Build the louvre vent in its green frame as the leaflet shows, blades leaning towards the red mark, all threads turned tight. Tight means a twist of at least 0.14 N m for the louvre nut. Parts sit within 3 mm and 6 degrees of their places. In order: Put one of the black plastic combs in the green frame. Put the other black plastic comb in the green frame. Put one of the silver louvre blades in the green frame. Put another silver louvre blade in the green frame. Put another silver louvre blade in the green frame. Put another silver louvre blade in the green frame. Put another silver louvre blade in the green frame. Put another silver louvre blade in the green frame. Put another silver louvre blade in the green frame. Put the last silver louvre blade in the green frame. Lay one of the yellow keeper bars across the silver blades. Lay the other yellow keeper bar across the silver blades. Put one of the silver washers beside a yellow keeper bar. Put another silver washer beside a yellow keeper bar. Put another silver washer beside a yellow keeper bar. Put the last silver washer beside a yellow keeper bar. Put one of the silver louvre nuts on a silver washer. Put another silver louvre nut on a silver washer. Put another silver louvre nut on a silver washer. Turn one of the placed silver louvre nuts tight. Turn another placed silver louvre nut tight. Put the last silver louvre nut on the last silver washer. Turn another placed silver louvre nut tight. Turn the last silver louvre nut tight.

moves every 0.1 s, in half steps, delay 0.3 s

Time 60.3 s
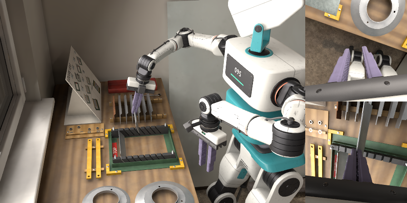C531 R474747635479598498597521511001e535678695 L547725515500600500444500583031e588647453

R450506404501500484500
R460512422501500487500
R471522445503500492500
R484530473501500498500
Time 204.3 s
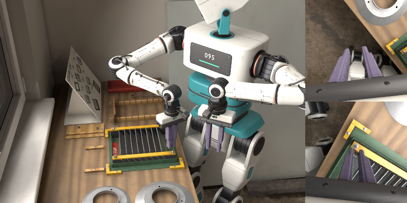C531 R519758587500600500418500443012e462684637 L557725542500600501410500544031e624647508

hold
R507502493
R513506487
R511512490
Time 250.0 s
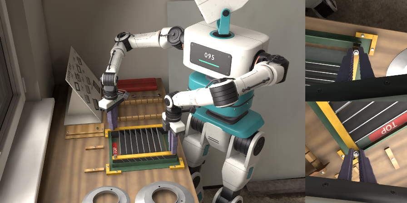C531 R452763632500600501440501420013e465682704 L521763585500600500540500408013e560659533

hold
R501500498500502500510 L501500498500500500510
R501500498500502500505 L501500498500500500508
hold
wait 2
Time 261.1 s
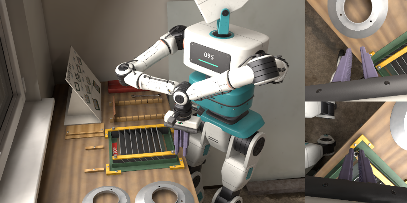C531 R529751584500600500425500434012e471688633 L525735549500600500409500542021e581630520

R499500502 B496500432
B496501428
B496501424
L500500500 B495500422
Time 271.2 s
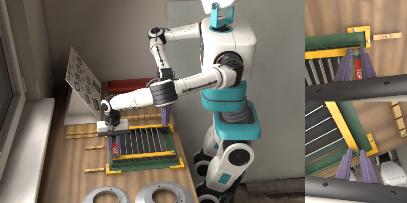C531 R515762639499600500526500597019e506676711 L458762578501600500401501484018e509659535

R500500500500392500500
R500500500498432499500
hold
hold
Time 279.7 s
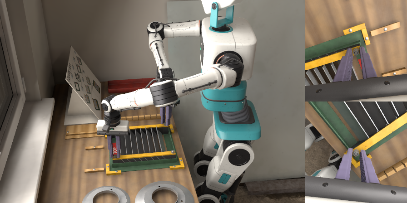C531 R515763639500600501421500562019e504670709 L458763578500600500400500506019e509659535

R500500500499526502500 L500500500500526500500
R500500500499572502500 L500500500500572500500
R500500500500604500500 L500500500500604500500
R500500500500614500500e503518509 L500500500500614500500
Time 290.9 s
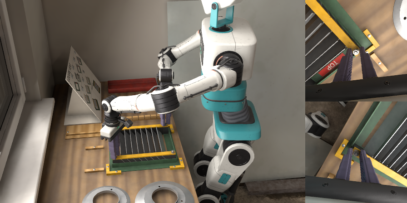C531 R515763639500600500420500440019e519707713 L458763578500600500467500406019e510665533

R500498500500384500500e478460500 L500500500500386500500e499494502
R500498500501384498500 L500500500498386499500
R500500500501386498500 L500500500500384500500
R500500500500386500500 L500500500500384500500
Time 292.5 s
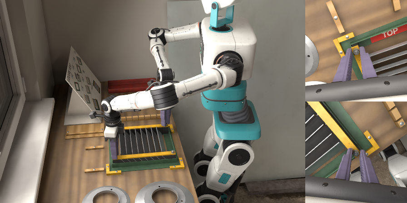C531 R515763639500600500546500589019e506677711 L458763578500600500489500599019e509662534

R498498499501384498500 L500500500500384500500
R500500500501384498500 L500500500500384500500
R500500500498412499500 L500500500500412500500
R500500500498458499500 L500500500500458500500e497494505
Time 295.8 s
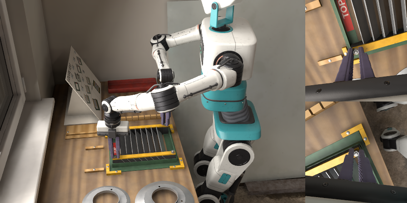C531 R515763639500600500578500437012e511691714 L458763578500600501597500476014e510664533

R500500500500574500500 L502500501500568500500
R500500500500570500500 L502500501500570500500
R500500500500570500500 L502500501500556500500
R500500500500570500500 L501500498500528500500
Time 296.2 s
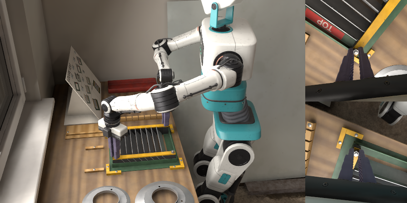C531 R515763639500600500520500402012e513696714 L458763578501600501569500428012e510664534

R500500500500556500500
R500500500500528500500
hold
hold
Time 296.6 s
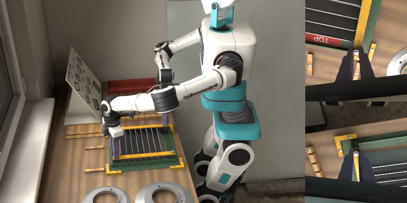C531 R515763639500600500470500405013e516701714 L458763578500600501543500410013e510664534

R500500500500502500510 L500500500500500500510
R500500500500502500509 L500500500500500500508
hold
hold
L500500500
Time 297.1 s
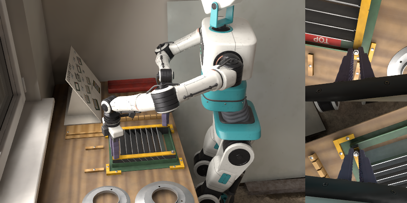C531 R515763639500600500464500407013e516701714 L458763578500600501543500410013e510664534

hold
R500498500 L500498500
R500484500 L500484500
R500468500 L500470500
R497452508e487474506 L507454497
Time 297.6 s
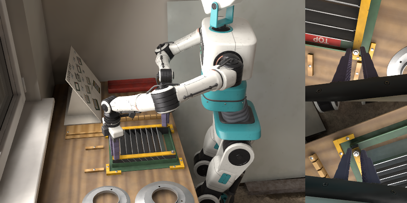C531 R515763639500600500463500407022e516701714 L458763578501600501543500410021e510664533

R491442521 L519446489
R478436548e488450545 L547448476
R468438572e494434572 L574456460e557470437
R461438587e508438584 L589460451
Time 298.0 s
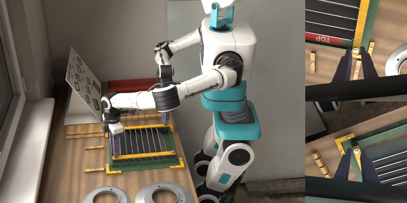C531 R514755640500600500463500407022e514696715 L459756577500600501543501410021e513660530

R460438591 L596460448
R460440588 L597462449
R462446580 L596462448
R474462559 L597462446
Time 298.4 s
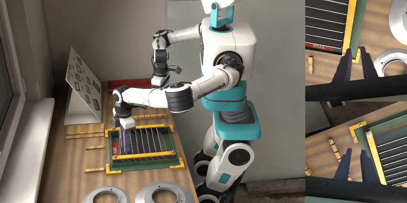C531 R507741656500600500463500407022e515684733 L476746568500600501543501410021e529655515

R483476537e511472526 L597462446
R492488516e503476514 L592464450
L581466455
R500502500 L559476467
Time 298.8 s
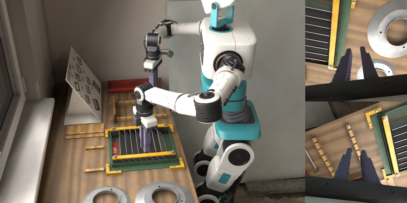C531 R500731671500600500463500407022e519677743 L497737557499600501543501410021e553659503

L536486481
L518494490
hold
hold
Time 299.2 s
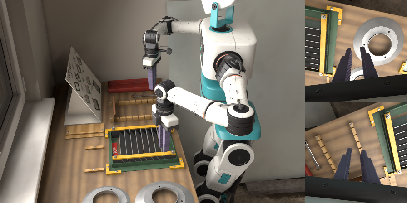C531 R499730673500600500463500407022e519676744 L511731550499600501543501410021e569664501

hold
hold
hold
hold
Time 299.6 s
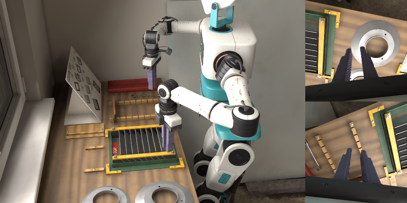C531 R499730673500600500463500407022e519676743 L513730549500600501543501410021e571665500

hold
hold
hold
hold
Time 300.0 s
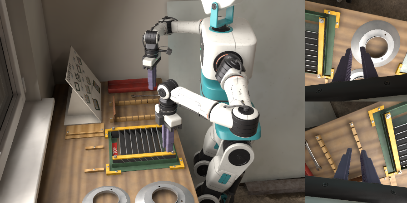C531 R499730673500600500463500407022e519676743 L514730549500600501543500410021e571665500

hold
hold
hold
hold
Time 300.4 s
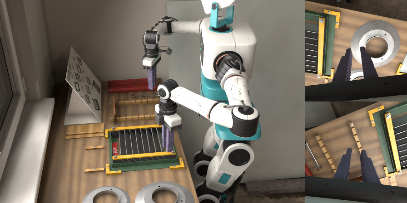C531 R499730673500600500463500407022e519676743 L514730549501600501543500410021e571665500

done
